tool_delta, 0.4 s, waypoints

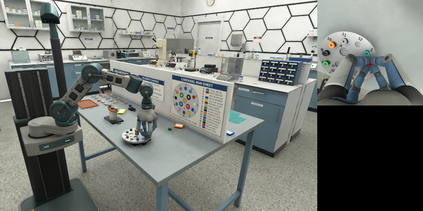R -60 507 955, 0 100 0, 42 0 -91, 10, tips 0 -15 157, 14 0 157, 0 15 157, -15 0 157. Base. Camera 1407, 1 33 94, 100 -2 0

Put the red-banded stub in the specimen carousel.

R500500500500500501506t500496500i504500500m500504500r496500500 B500500500
